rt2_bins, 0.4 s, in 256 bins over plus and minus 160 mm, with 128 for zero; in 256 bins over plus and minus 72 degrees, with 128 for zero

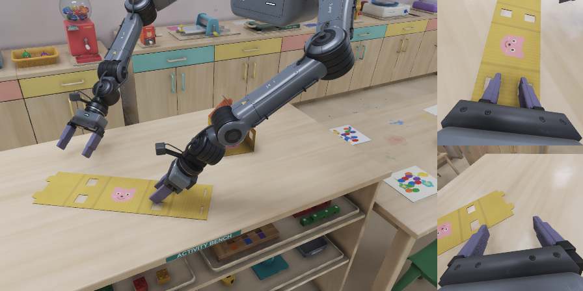R 745 -112 829, 76 31 -57, 35 -94 -3, 94. L 647 191 798, 42 -49 -76, -76 -65 0, 39. Base. Camera 1028 816 1419, -58 -61 -54, -73 68 3

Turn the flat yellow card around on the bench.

0 128 128 128 128 128 128 0 143 127 128 128 128 102 152 128 128 128
